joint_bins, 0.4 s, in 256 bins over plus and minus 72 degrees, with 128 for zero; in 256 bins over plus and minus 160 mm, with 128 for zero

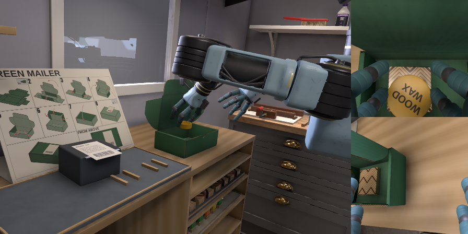R joints 84 86 -84 135 -104 48 -24, 469 -210 1020, 57 40 -72, -3 -86 -50, 112, tips 19 -66 131, 19 67 131, -19 66 131, -19 -66 131. L joints 99 21 -99 99 -115 76 -10, 551 15 995, 53 -2 -85, -5 -100 0, 46, tips 19 31 131, 19 -31 131, -19 -32 131, -19 32 131. Torso joints 692. Base. Camera 6 844 1226, 55 -80 -22, -81 -58 8

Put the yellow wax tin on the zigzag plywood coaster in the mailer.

128 128 128 128 128 128 128 255 128 128 128 128 128 128 128 128 128 128 128 128 119 126 122 124 118 121 132 119 128 128 128 128 128 128 128 127 128 128 129 128 128 128 128 128
